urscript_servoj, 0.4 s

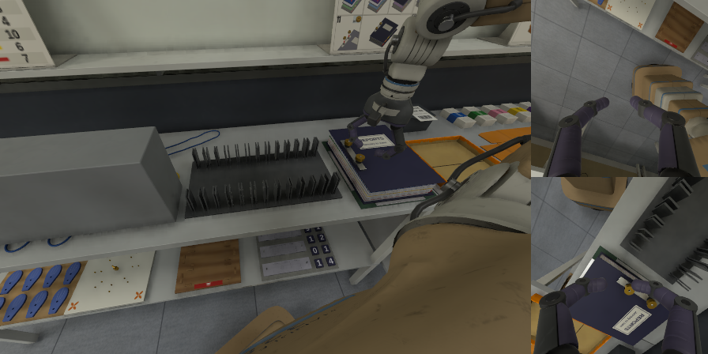R joints 8 128 -5 121 -69 32 118, 257 -491 163, 1 -1 -100, 99 12 1, 31, tips 0 -24 130, 0 24 131. L joints 164 48 -144 111 -84 40 -136, 318 409 223, 0 0 -100, 0 -100 0, 30, tips 0 24 146, 0 -23 147. Torso joints 416. Base. Head -37 46. Camera 93 -48 480, 56 -41 -72, -60 -80 0
servoj([0.1398, 2.2328, -0.0808, 2.1186, -1.2057, 0.5534, 2.0511]) # right
rq_move(191) # right
set_thumb([0.000, -0.024, 0.130]) # right
set_index([0.000, 0.024, 0.131]) # right
servoj([2.8667, 0.8396, -2.5170, 1.9427, -1.4619, 0.7025, -2.3811]) # left
rq_move(195) # left
set_thumb([0.000, 0.024, 0.146]) # left
set_index([0.000, -0.023, 0.147]) # left
set_torso([0.416])
set_base([0.000, 0.000, 0.0000])
set_head([-0.6383, 0.8011])

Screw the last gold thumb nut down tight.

servoj([0.2262, 2.2901, 0.0052, 2.2472, -1.2234, 0.6613, 2.1780]) # right
rq_move(192) # right
servoj([2.8658, 0.8382, -2.5170, 1.9396, -1.4615, 0.7032, -2.3828]) # left
rq_move(194) # left
set_base([0.000, 0.000, -0.0002])
set_head([-0.6359, 0.8001])
